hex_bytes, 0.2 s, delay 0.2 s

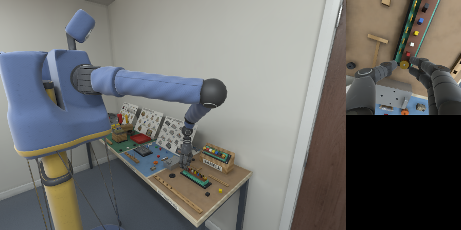R 92 656 1029, 0 100 0, -55 0 -84, 30, tips 0 -27 177, 15 25 178, -15 26 178. Base. Camera 720, 0 26 96, 100 1 0

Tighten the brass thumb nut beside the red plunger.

7FD8007FB7FC7FA80DCD3800800800800800800800800800800800800
